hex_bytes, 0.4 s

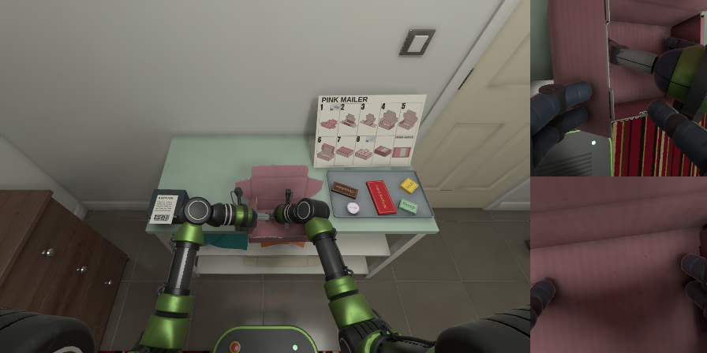R 76 871 436, 4 92 39, 100 -4 -2, 102, tips 0 -60 144, 12 57 147, -12 61 145. L -22 763 368, 43 86 29, 90 -41 -11, 46, tips 0 32 145, 12 -29 146, -12 -32 147. Base. Head 0 54. Camera 891, 0 81 58, 100 0 0

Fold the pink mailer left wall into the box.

80080080080080080038080080080080080080080080080091B5B96929607D17F1B898007AC7F380082280680082E7EE800800800800800
